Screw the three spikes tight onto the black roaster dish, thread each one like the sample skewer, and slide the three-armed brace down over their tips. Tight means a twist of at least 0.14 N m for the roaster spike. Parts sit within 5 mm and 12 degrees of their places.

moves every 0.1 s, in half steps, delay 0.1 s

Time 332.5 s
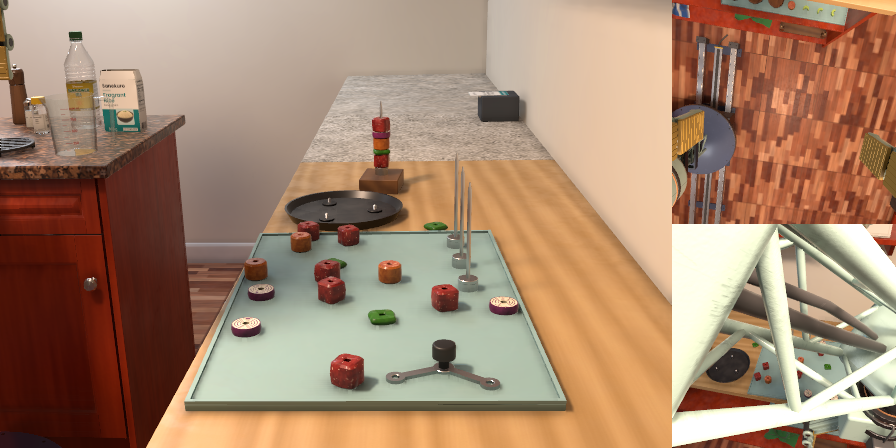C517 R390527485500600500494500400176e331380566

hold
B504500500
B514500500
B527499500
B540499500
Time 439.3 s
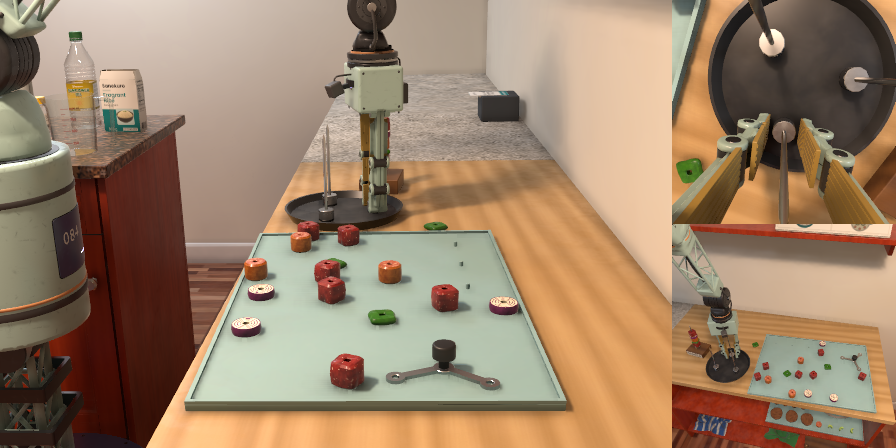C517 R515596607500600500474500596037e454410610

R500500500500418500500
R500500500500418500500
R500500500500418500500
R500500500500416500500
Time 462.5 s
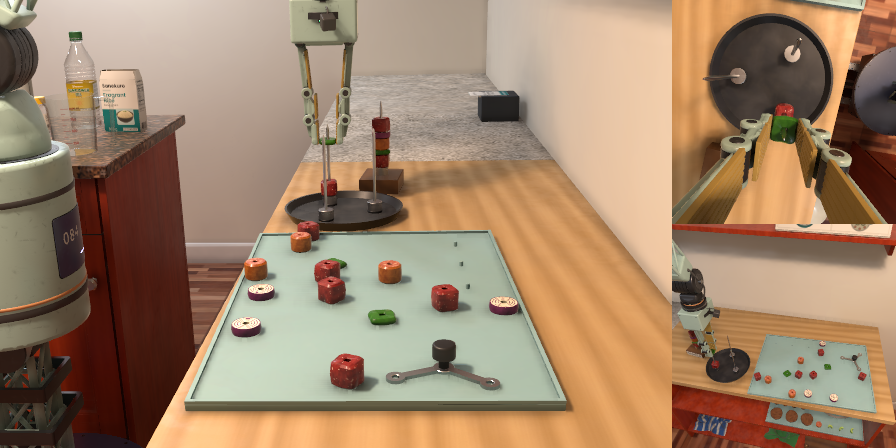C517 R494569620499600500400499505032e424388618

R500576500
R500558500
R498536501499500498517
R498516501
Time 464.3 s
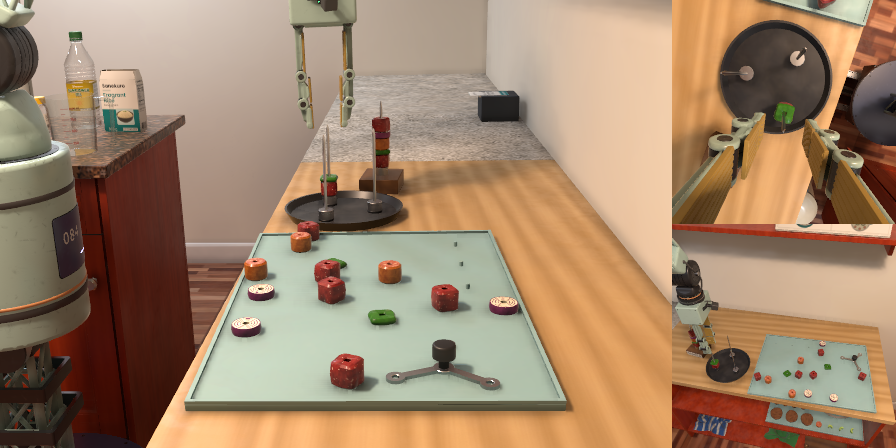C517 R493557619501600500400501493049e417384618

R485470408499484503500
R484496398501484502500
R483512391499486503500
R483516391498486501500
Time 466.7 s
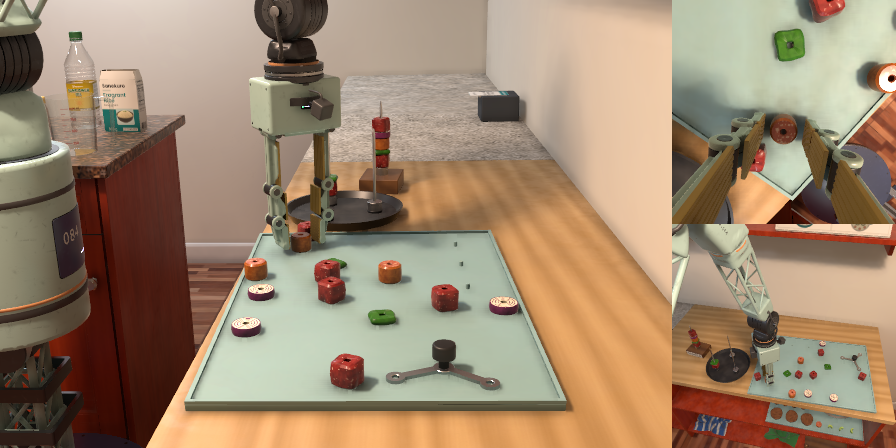C517 R483595554499600501411500454049e437403574

hold
R500498500499500498480
hold
hold
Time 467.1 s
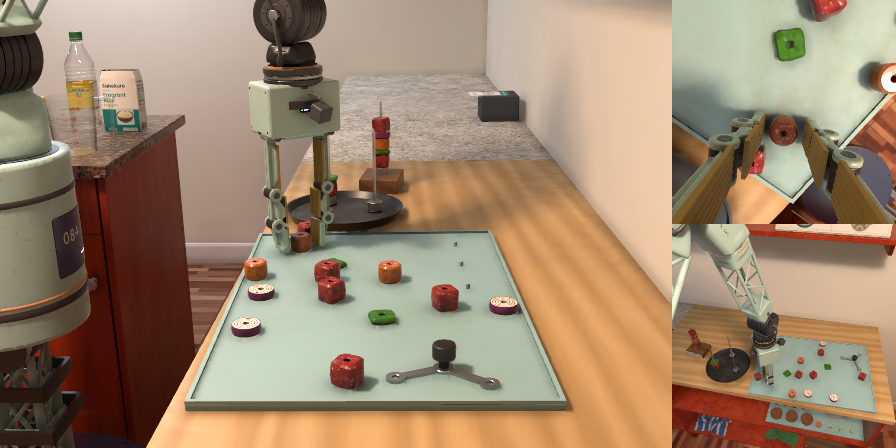C517 R482595554500600500411500454045e438403574

hold
hold
hold
R501476502500500500497
R502448504
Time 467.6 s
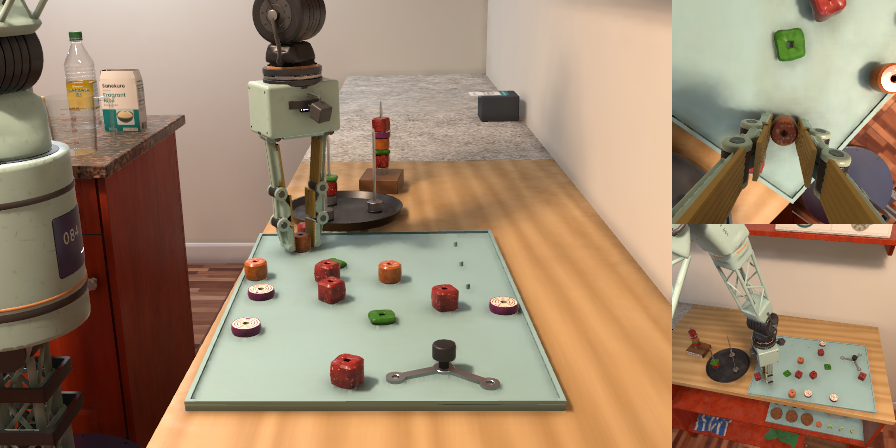C517 R482595554500600500411500454031e438403574

R503420519
R505410536
R508408553
R508412562
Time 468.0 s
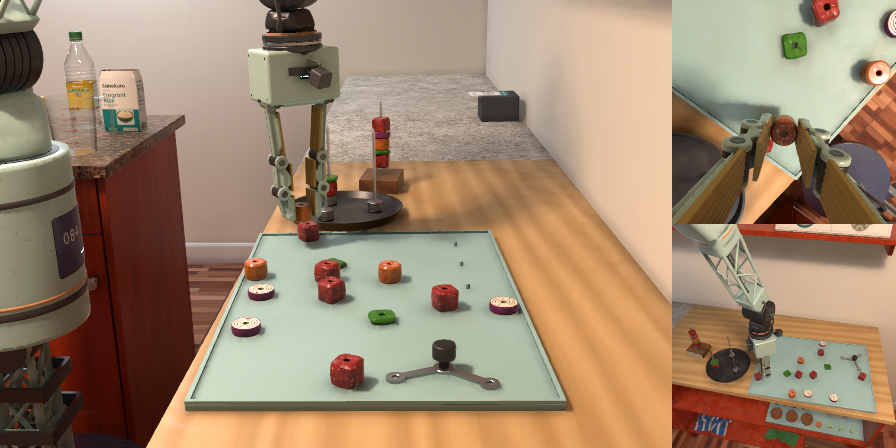C517 R483581558501600500411501454031e428394581

R512418569
R512422573
R513428579
R514436586
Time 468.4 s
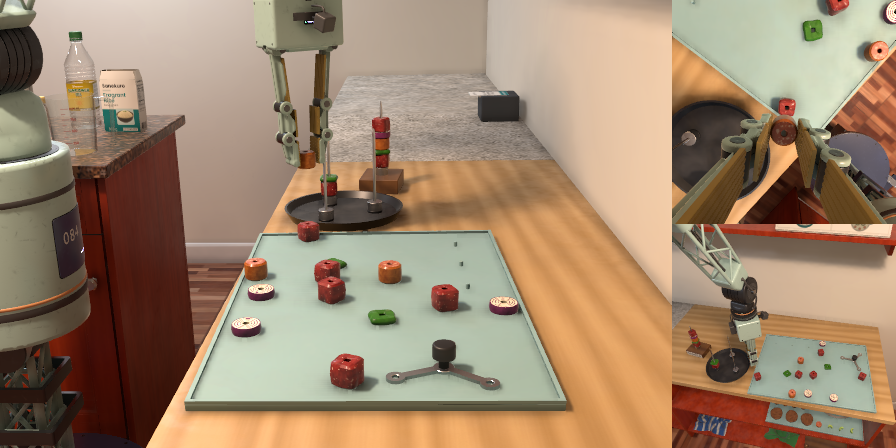C517 R485563572501600499411500454031e416385594

R516450594
R517468600
R518488606
R517502609
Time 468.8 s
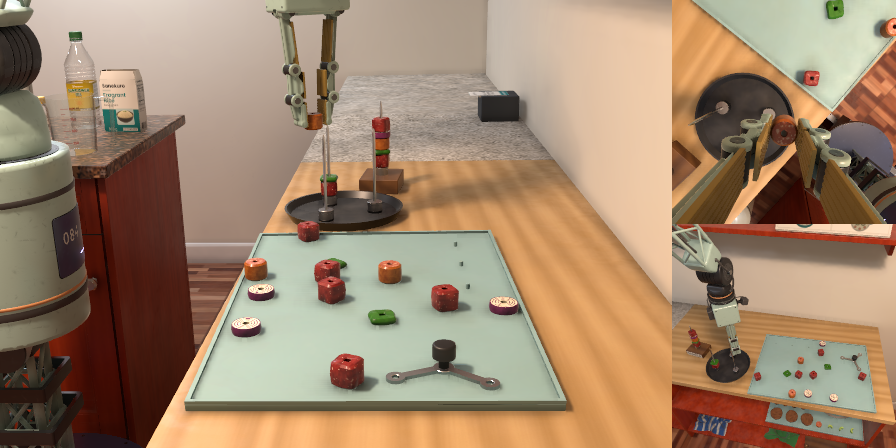C517 R489552590501600498411500454031e409380605

R517512609
R517514604
R514512586
R510510561
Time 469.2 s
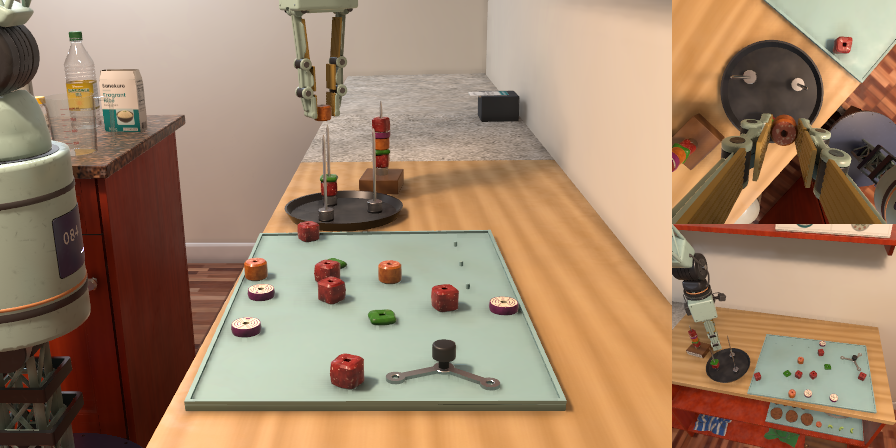C517 R492553612500600498411499454031e412381615

R505506531
R502504512
hold
hold
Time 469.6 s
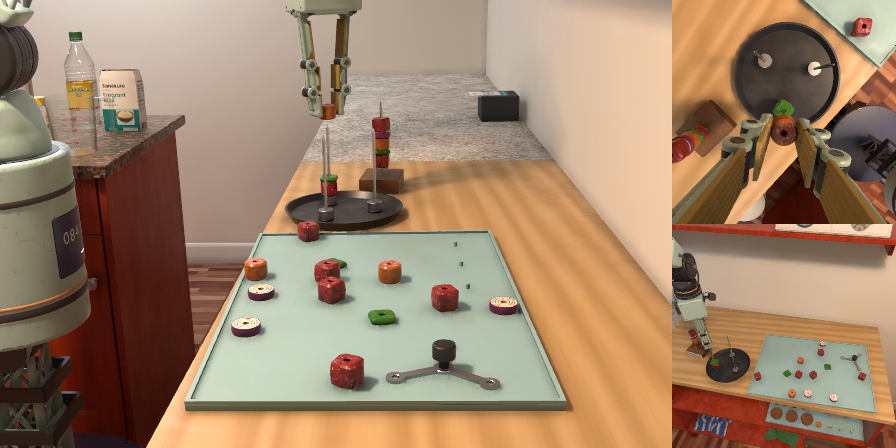C517 R494554621500600499411499454031e414382619

R500514500
R500528500
R500542500
R500546500
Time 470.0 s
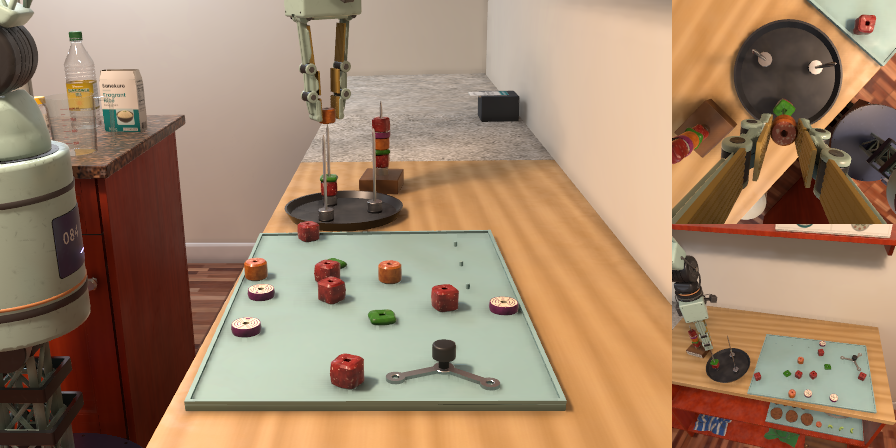C517 R494557621500600500411500454031e416383618

R500560500
R500576500
R500578500
R500568500
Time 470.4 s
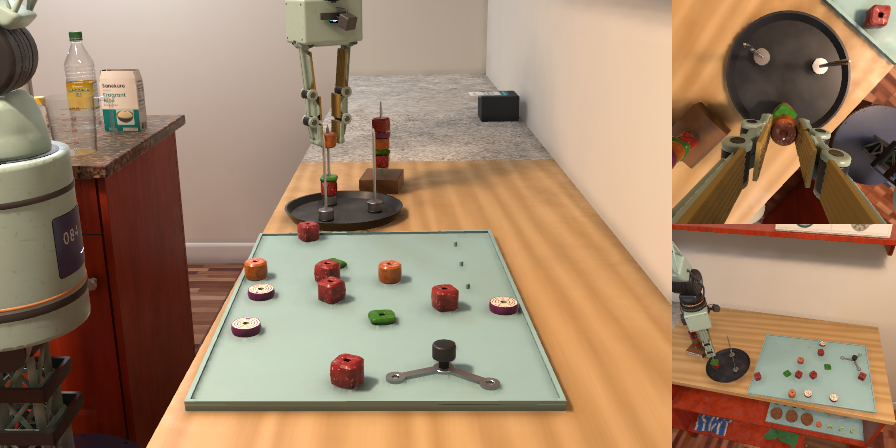C517 R494570621500600500411500454031e426389618

R498550501
R498532501499500498518
R498514501
hold
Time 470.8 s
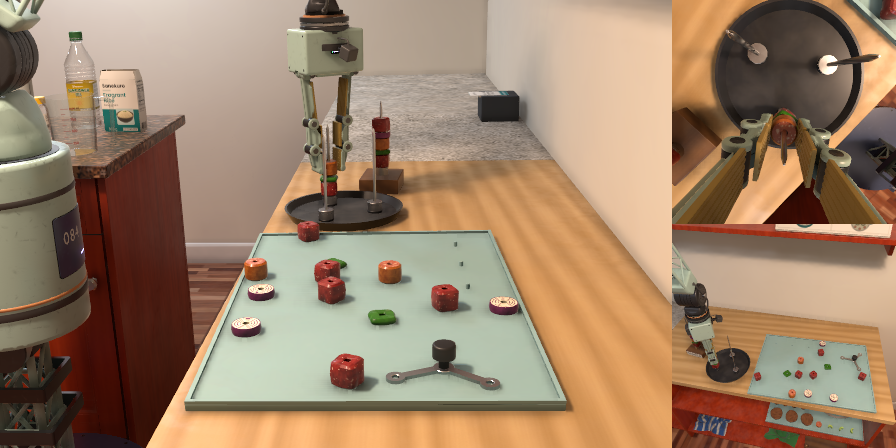C517 R494581621500600500411500454031e435394619

hold
hold
hold
R502474499500500500505
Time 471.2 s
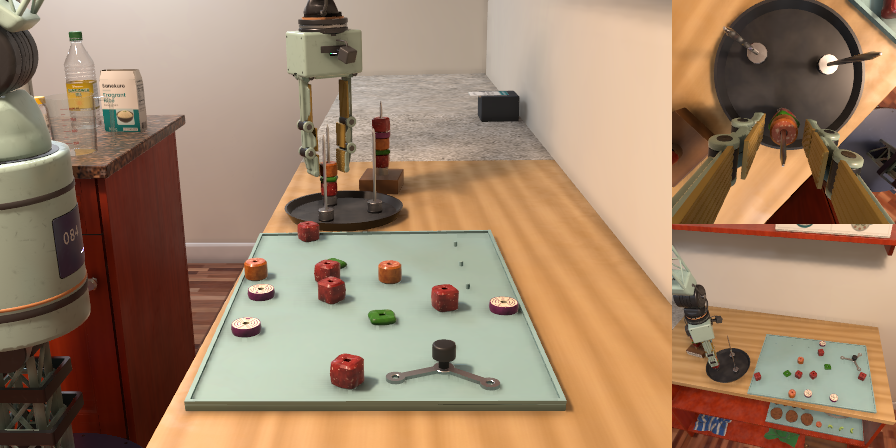C517 R493582621500600500411500454049e435394619

R502446499500498500500
R500414500500492500500
R500402500501488502500
R498392496501484502500
